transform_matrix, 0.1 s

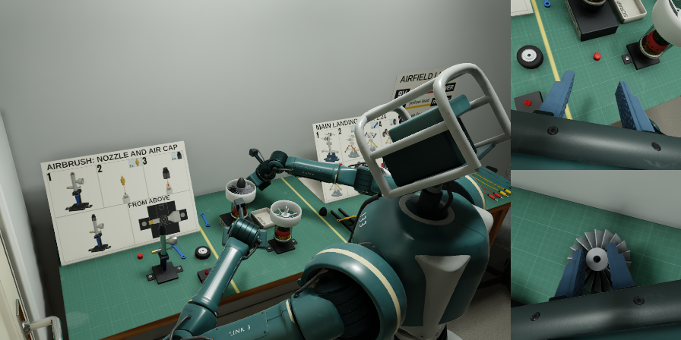R 711 -227 40, 61 10 -79, 16 -99 0, 27. L 441 54 125, 45 -54 -71, -76 -65 0, 52. Base. Camera -145 720 885, 56 -65 -51, -73 -68 7
right matrix: 0.777 0.156 0.609 0.711 0.121 -0.988 0.099 -0.227 0.617 -0.003 -0.787 0.040; gripper: 0.027
left matrix: 0.459 -0.763 0.455 0.441 -0.540 -0.646 -0.539 0.054 0.705 0.002 -0.709 0.125; gripper: 0.052
base: 0.000 0.000 0.000

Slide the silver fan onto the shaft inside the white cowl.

right matrix: 0.777 0.156 0.609 0.709 0.121 -0.988 0.099 -0.227 0.617 -0.004 -0.787 0.078; gripper: 0.021
left matrix: 0.459 -0.763 0.455 0.441 -0.540 -0.646 -0.539 0.054 0.706 0.002 -0.709 0.125
